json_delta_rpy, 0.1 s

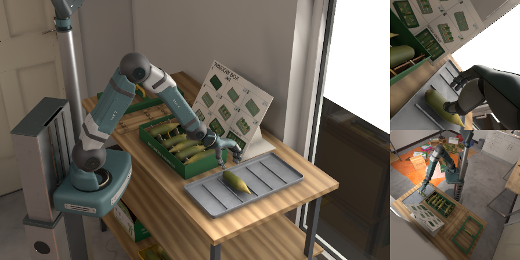R 485 320 953, 22 -2 -98, 67 72 14, 40, tips 15 19 124, 24 74 125, 7 74 126. Base. Camera 772 -1388 2199, -20 82 -54, 97 24 0

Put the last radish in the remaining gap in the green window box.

{"arm": {"position": {"x": 0.8, "y": 0.1, "z": -5.1}, "rotation": {"roll": -0.7, "pitch": 0.6, "yaw": -0.1}, "grip": 0.43, "thumb": {"thumb_x": -0.1, "thumb_y": -2.6, "thumb_z": 0.0}, "index": {"index_x": 0.0, "index_y": 2.5, "index_z": 0.0}, "middle": {"middle_x": 0.0, "middle_y": 2.5, "middle_z": 0.0}}}
